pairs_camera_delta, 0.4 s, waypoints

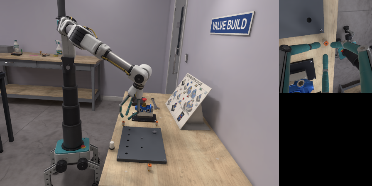R -78 134 1130, -34 83 45, -76 -52 38, 30, tips 0 -21 199, 18 10 199, -18 10 200. Base. Camera 1431, 6 -95 -31

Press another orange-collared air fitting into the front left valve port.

position x=-5 y=+11 z=+1 rotation rx=+0.9 ry=+1.6 rz=+0.1 index index_x=+0 index_y=+0 index_z=+0 middle middle_x=+0 middle_y=+0 middle_z=+0 | base forward=+0 left=+0 turn_left=+0.0
